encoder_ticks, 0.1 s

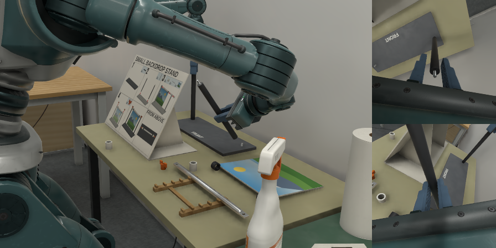R joints 67 31 -94 73 -34 50 50, 482 -4 128, -15 88 -45, 75 40 52, 15. L joints 75 37 -68 60 74 -94 -18, 588 315 186, 0 0 -100, 61 79 0, 29. Torso joints 348. Base. Camera -161 -911 465, 48 82 -31, 86 -50 2
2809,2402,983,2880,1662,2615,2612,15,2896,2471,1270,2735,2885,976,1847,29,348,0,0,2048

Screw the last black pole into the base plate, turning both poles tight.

2794,2347,998,2783,1785,2667,2791,0,2884,2461,1298,2725,2863,959,2147,29,348,0,0,2048
